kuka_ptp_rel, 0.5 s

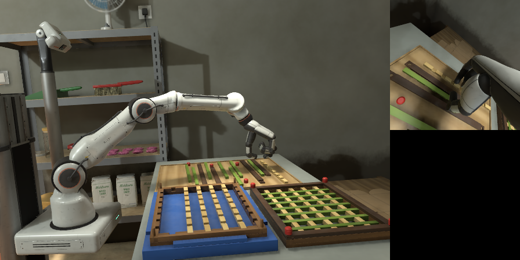R joints -25 47 49 -27 60 4, 808 335 819, -6 0 -100, 99 15 -6, 14, tips 24 40 155, 25 89 157, 9 62 105, -14 57 94, -30 55 85. Torso joints 291. Base. Camera 593 -1077 1171, -6 99 -14, 100 5 -6

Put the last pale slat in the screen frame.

PTP_REL {A1 1.72, A2 3.63, A3 -4.33, A4 -0.73, A5 -1.54, A6 0.70}
GRIP(7.8)
SET_thumb({thumb_x 0.0, thumb_y 5.9, thumb_z -0.1})
SET_index({index_x -0.4, index_y -1.3, index_z 0.2})
SET_middle({middle_x 0.1, middle_y -0.1, middle_z 0.8})
SET_ring({ring_x 0.0, ring_y 1.0, ring_z -0.9})
SET_little({little_x 0.7, little_y 0.1, little_z -0.1})
